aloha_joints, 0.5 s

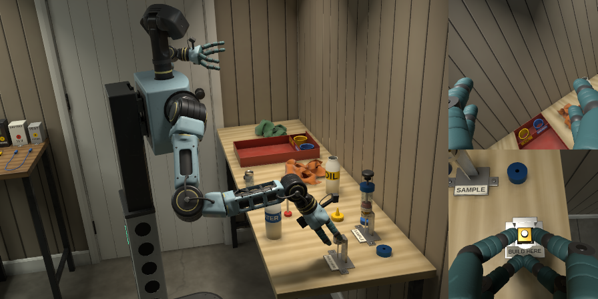R joints -24 37 26 109 40 -64 93, 422 -496 93, 53 -11 -84, -19 -98 0, 11, tips 19 -12 131, 19 16 131, -19 6 130, -19 -6 130. L joints -15 37 72 133 108 -73 43, 368 389 515, 88 -47 -7, -46 -78 -43, 112, tips 19 66 131, 19 -66 131, -19 -66 131, -19 66 131. Torso joints 781. Base. Camera -206 -1568 902, 26 89 -38, 95 -30 -8
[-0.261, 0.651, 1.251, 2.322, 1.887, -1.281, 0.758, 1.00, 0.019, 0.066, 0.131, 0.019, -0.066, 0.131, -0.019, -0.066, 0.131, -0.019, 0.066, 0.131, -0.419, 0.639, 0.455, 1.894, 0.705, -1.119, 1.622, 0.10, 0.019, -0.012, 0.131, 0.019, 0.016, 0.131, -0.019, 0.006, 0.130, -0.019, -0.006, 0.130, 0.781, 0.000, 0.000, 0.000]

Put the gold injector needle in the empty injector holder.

[-0.261, 0.651, 1.252, 2.322, 1.888, -1.281, 0.758, 1.00, 0.019, 0.066, 0.131, 0.019, -0.066, 0.131, -0.019, -0.066, 0.131, -0.019, 0.066, 0.131, -0.421, 0.652, 0.471, 1.917, 0.720, -1.150, 1.623, 0.56, 0.019, -0.041, 0.131, 0.019, 0.046, 0.131, -0.019, 0.039, 0.131, -0.019, -0.039, 0.131, 0.781, 0.000, 0.000, 0.000]
